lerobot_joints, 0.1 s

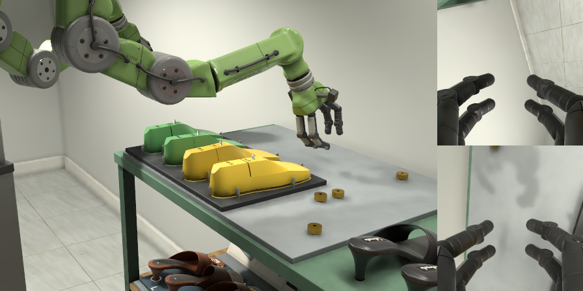R joints 18 -4 55 53 148 91 -37, 613 -389 95, 42 -22 -88, -89 7 -45, 40, tips 18 -28 147, 18 28 147, -18 28 147, -18 -28 146. L joints 8 -3 43 90 139 120 97, 595 270 203, 53 7 -84, -71 58 -40, 39, tips 18 28 146, 18 -27 147, -18 -28 147, -18 28 146. Torso joints 797. Base. Camera -544 -1055 474, 72 63 -29, 66 -75 0
{"right_j1.pos": 17.7, "right_j2.pos": -4.2, "right_j3.pos": 55.0, "right_j4.pos": 53.4, "right_j5.pos": 148.4, "right_j6.pos": 90.5, "right_j7.pos": -37.2, "right_grip.pos": 32, "right_thumb_x.pos": 18.1, "right_thumb_y.pos": -27.8, "right_thumb_z.pos": 146.7, "right_index_x.pos": 18.4, "right_index_y.pos": 28.1, "right_index_z.pos": 146.7, "right_middle_x.pos": -18.4, "right_middle_y.pos": 27.7, "right_middle_z.pos": 146.6, "right_ring_x.pos": -18.4, "right_ring_y.pos": -28.0, "right_ring_z.pos": 146.3, "left_j1.pos": 8.1, "left_j2.pos": -3.5, "left_j3.pos": 43.4, "left_j4.pos": 89.8, "left_j5.pos": 139.1, "left_j6.pos": 120.1, "left_j7.pos": 96.7, "left_grip.pos": 31, "left_thumb_x.pos": 18.3, "left_thumb_y.pos": 28.0, "left_thumb_z.pos": 146.3, "left_index_x.pos": 18.4, "left_index_y.pos": -27.4, "left_index_z.pos": 146.6, "left_middle_x.pos": -18.4, "left_middle_y.pos": -27.5, "left_middle_z.pos": 146.7, "left_ring_x.pos": -18.4, "left_ring_y.pos": 27.9, "left_ring_z.pos": 146.5, "t1.pos": 796.8, "forward.pos": 0.0, "left.pos": 0.0, "turn_left.pos": 0.0}

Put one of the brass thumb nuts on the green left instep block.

{"right_j1.pos": 21.4, "right_j2.pos": 3.7, "right_j3.pos": 50.1, "right_j4.pos": 46.6, "right_j5.pos": 149.5, "right_j6.pos": 83.1, "right_j7.pos": -51.6, "right_grip.pos": 32, "right_thumb_x.pos": 18.1, "right_thumb_y.pos": -28.0, "right_thumb_z.pos": 146.7, "right_index_x.pos": 18.4, "right_index_y.pos": 28.4, "right_index_z.pos": 146.7, "right_middle_x.pos": -18.4, "right_middle_y.pos": 28.5, "right_middle_z.pos": 146.5, "right_ring_x.pos": -18.4, "right_ring_y.pos": -28.3, "right_ring_z.pos": 146.4, "left_j1.pos": 8.1, "left_j2.pos": -3.5, "left_j3.pos": 43.4, "left_j4.pos": 89.8, "left_j5.pos": 139.1, "left_j6.pos": 120.1, "left_j7.pos": 96.7, "left_grip.pos": 32, "left_thumb_x.pos": 18.3, "left_thumb_y.pos": 27.7, "left_thumb_z.pos": 146.5, "left_index_x.pos": 18.4, "left_index_y.pos": -27.8, "left_index_z.pos": 146.6, "left_middle_x.pos": -18.4, "left_middle_y.pos": -27.9, "left_middle_z.pos": 146.7, "left_ring_x.pos": -18.4, "left_ring_y.pos": 28.2, "left_ring_z.pos": 146.5, "t1.pos": 796.8, "forward.pos": 0.0, "left.pos": 0.0, "turn_left.pos": 0.0}
